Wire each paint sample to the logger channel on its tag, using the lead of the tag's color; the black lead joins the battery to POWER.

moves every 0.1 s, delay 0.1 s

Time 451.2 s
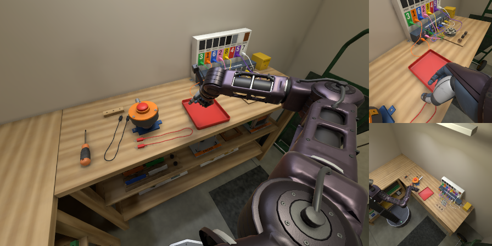C546 R509597372437576518563536569013t513522605i513558605m505537562r492533555l482532550e581551315 E463546

R454516473509474495500
R453517472509474495500e480505514
R453518472510474496500e478506514
R454518473510474497500e479507513
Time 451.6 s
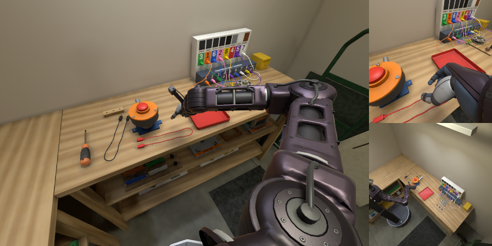C546 R490604361439579505535521591013t513522605i513558605m505537562r492533555l482532550e574554320 E463546

R455520473510474498500
R458525475510476499500
R461531477509478500500
R470531482507482501500
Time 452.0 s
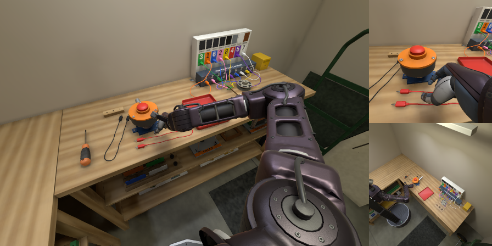C546 R472614350441581495500506600013t513522605i513558605m505537562r492533555l482532550e564558325 E463546

R479525488505488501500
R489515493503494501500
R496505497501498500500
hold
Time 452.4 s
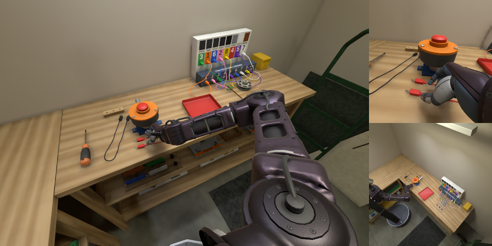C546 R464623346442581491485500599013t513522605i513558605m505537562r492533555l482532550e557565327 E463546

R500499499500500500500
hold
hold
hold
R500500500
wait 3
R495506497
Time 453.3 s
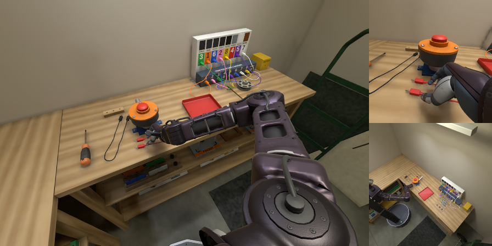C546 R465623346442581491485500599013t513522605i513558605m505537562r492533555l482532550e557565327 E463546

R489512496
R487514496e486508503
R488512496500499500500e487505503
R490510497
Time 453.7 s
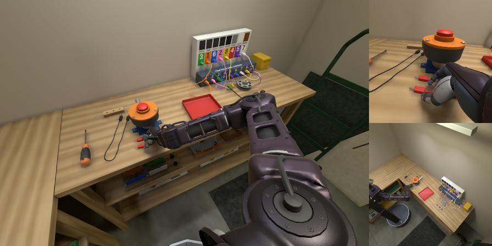C546 R461628345442581491485500599013t513522605i513558605m505537562r492533555l482532550e553568328 E463546

R492509497
R495505498
hold
hold
